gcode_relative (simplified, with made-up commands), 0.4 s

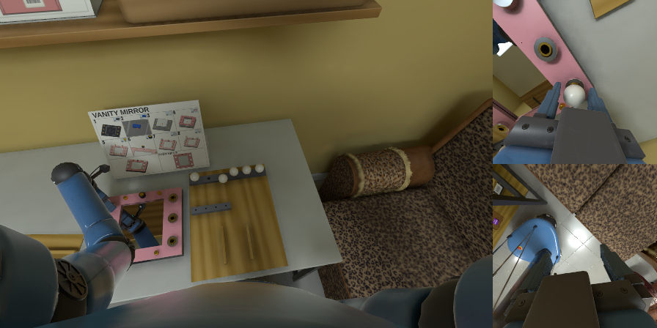R 32 -511 117, 0 0 -100, -40 -92 0, 94. L 417 554 71, 0 0 -100, 53 85 0, 53. Base. Camera 100 3 884, 54 3 -84, 5 -100 0

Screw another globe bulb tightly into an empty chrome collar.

T2 G91 G1 X6.3 Y-17.7 Z44.0 A0.9 B-1.0 C0.2 S52.5
